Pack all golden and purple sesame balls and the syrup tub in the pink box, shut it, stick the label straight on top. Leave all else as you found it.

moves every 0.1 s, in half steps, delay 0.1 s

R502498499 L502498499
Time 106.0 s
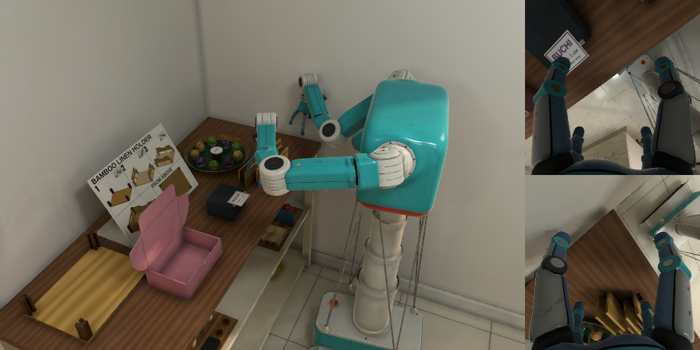C537 R544787723500600500471500404126t500427623i572500623m500572623r428500623e567759659 L499770609500600500529500596126t500573623i573500623m500427623r427500623e507718537

E510500
E535502
E567503
E594504
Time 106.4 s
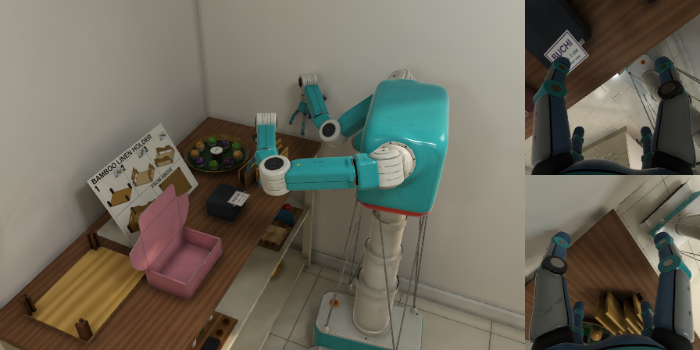C537 R544787723500600500471500404126t500427623i572500623m500572623r428500623e567759659 L499770609500600500529500596126t500573623i573500623m500427623r427500623e507718537

E603504
E591504
L502496499 E560503
R502496500
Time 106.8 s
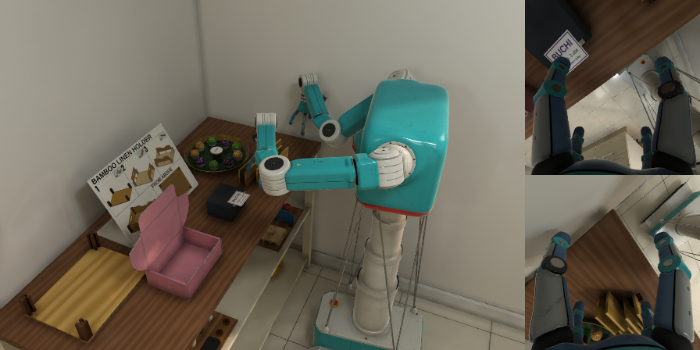C537 R544787723500600500471500404126t500427623i572500623m500572623r428500623e567759659 L499770609500600500529500596126t500573623i573500623m500427623r427500623e507718537

hold
hold
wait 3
Lt500497500i496500500m500504500r504500500
Lt500488500i488500500m500512500r512500500
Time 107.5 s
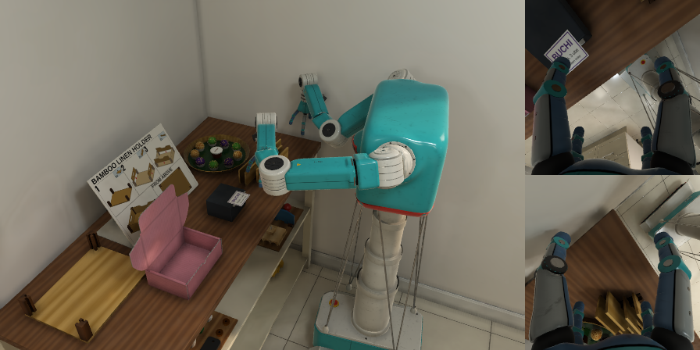C537 R544787723500600500471500404126t500427623i572500623m500572623r428500623e567759659 L499770609500600500529500596126t500573623i573500623m500427623r427500623e507718537

Lt500488500i488500500m500512500r512500500
Lt500490500i489500500m500511500r511500500
Lt500494500i489500500m500511500r511500500
Lt500495500i489500500m500511500r511500500
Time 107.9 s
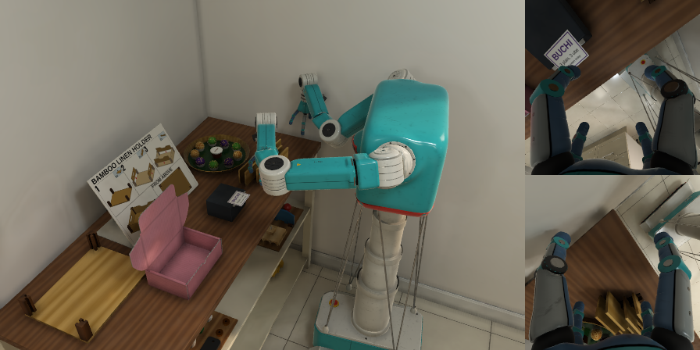C537 R544787723500600500471500404126t500427623i572500623m500572623r428500623e567759659 L499770609500600500529500596104t500559624i558500623m500442623r442500624e507718537

Lt500495500i489500500m500511500r511500500
Lt500494500i489500500m500511500r511500500
Lt500493500i489500500m500511500r511500500
Lt500492500i488500500m500512500r512500500
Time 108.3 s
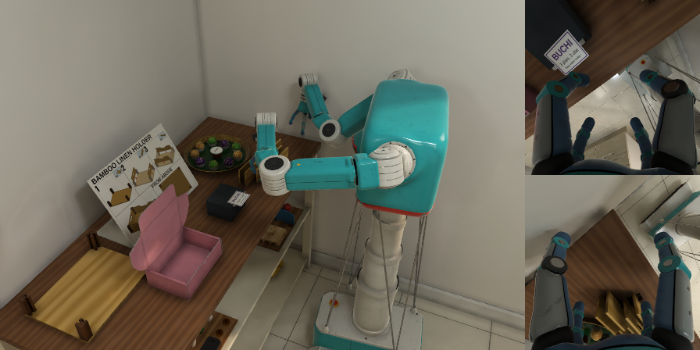C537 R544787723500600500471500404126t500427623i572500623m500572623r428500623e567759659 L499770609500600500529500596084t500552624i545500624m500455624r455500624e507718537

Lt500491500i488500500m500512500r512500500
Lt500491500i488500500m500512500r512500500
Lt500489500i487500500m500513500r513500500
Lt500488500i487500500m500513500r513500500
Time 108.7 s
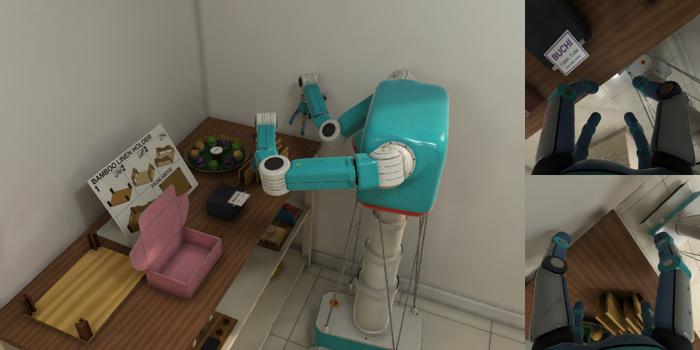C537 R544787723500600500471500404126t500427623i572500623m500572623r428500623e567759659 L499770609500600500529500596059t500541624i531500624m500469624r469500624e507718537

Lt500487499i494500499m500506499r506500499
Lt500487499i494500499m500506499r506500499
Lt500495499i495500498m500505498r505500498
Lt500490496i481500492m500519492r519500492
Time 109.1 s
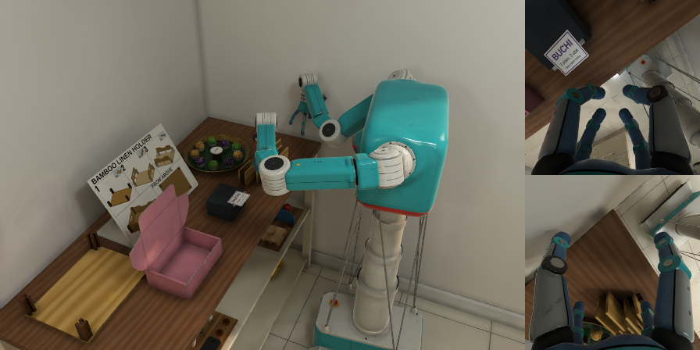C537 R544787723500600500471500404126t500427623i572500623m500572623r428500623e567759659 L499770609500600500529500596033t500525623i521500623m500479623r479500623e507718537

Lt500496500i499500500m500501500r501500500
Lt500498501i504500502m500496502r496500502
Lt500500502
Lt500493497i489500495m500511495r511500495
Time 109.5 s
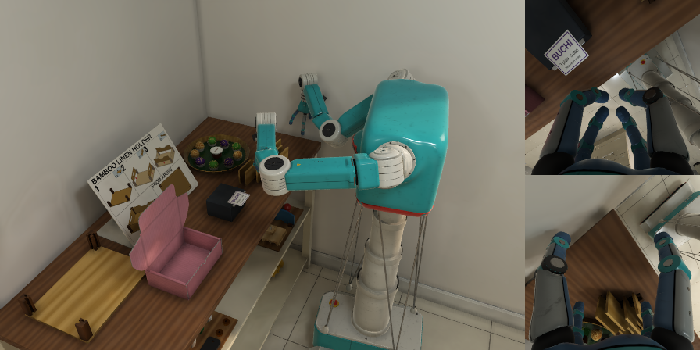C537 R544787723500600500471500404126t500427623i572500623m500572623r428500623e567759659 L499770609500600500529500596023t500521622i516500621m500484621r484500621e507718537

Lt500499501i502500501m500498501r498500501
Lt500501501
Li507500503m500493503r493500503
hold
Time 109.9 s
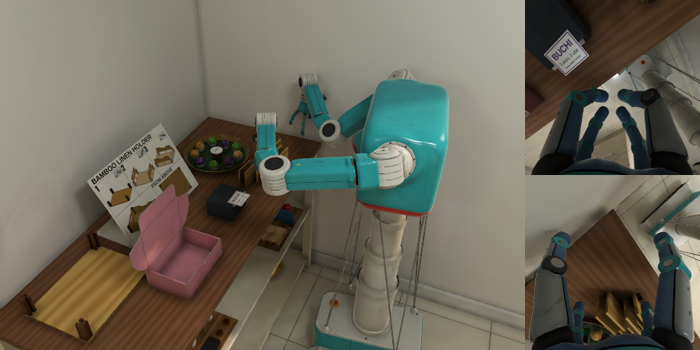C537 R544787723500600500471500404126t500427623i572500623m500572623r428500623e567759659 L499770609500600500529500596024t500519623i518500623m500482623r482500623e507718537

hold
hold
hold
L504494500
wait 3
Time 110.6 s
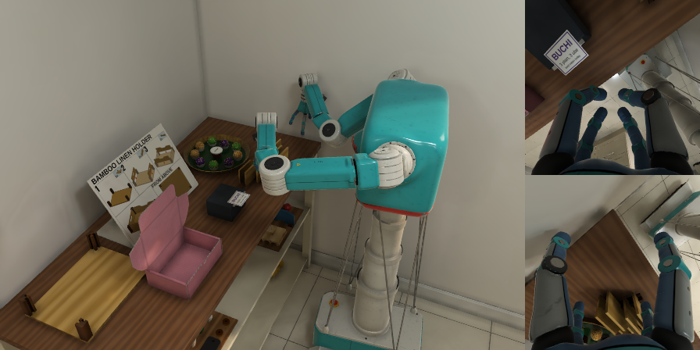C537 R544787723500600500471500404126t500427623i572500623m500572623r428500623e567759659 L499769609500600500529500596026t500520623i519500623m500481623r481500623e507718537

B497500501
B488500506
B474500513
B461500520
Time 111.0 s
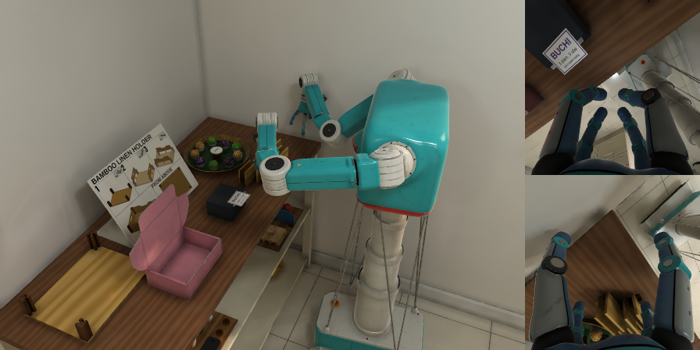C537 R545787722501600500471500404126t500427623i572500623m500572623r428500623e568759659 L500770608500600500528500596026t500520623i519500623m500481623r481500623e509718536

B451500526
L506496498 B444500532
R498498500 L500498498 B440500535
B441501536
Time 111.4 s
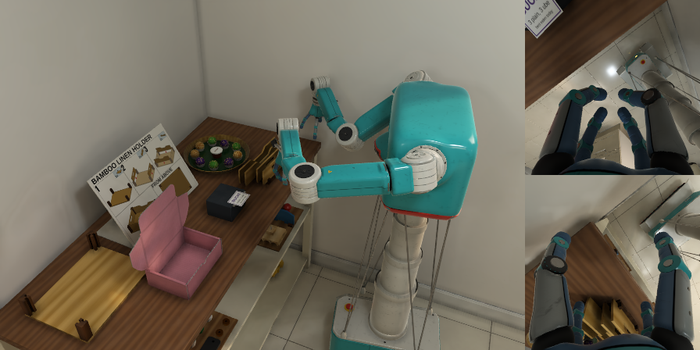C537 R558787713500600500477500403126t500427623i572500623m500572623r428500623e584759651 L520769597500600500523500597026t500520623i519500623m500481623r481500623e532718525

B447501536
B500500500
hold
hold
